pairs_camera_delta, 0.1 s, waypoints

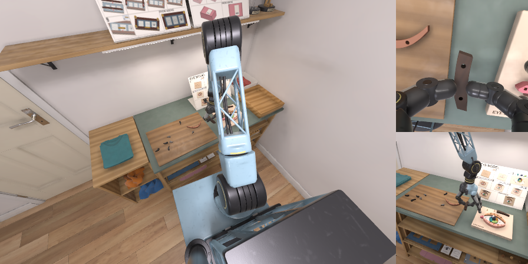R 111 -108 1104, 1 59 81, 83 -46 33, 11, tips 0 -19 159, 30 96 176, 0 15 160, -30 98 175. Camera 904, 0 -59 -81

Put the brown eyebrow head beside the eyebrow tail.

position x=+19 y=-20 z=+16 rotation rx=+0.2 ry=+7.9 rz=+10.8 grip=-11 thumb thumb_x=+0 thumb_y=+8 thumb_z=-5 index index_x=+0 index_y=+0 index_z=+0 middle middle_x=+0 middle_y=-12 middle_z=-7 ring ring_x=+0 ring_y=-2 ring_z=+1
